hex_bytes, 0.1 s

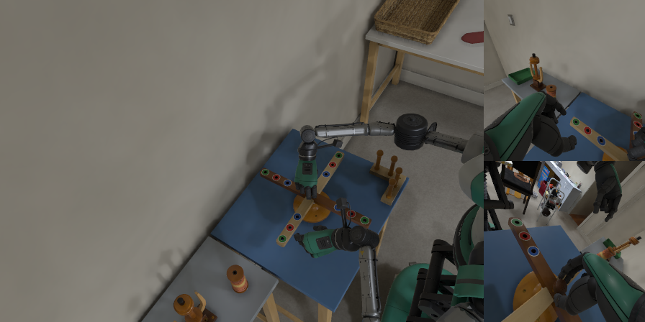R 65 1283 788, 0 100 -2, -14 -2 -99, 26, tips 15 23 124, 24 65 125, 6 63 126, -10 40 66, -21 39 59. L 31 1168 571, -21 77 61, 94 0 33, 28, tips 16 -17 125, 16 -77 126, 7 -43 74, -10 -40 66, -21 -39 59. Base. Camera 1401, -12 80 59, 99 15 0

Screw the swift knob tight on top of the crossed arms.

7FF7FA8027FF7FAA26EB48058187F98008008008007F27FA8008007F37FE8007E9800800800800800800B59800800800800800800800800800800800800800800800800800800
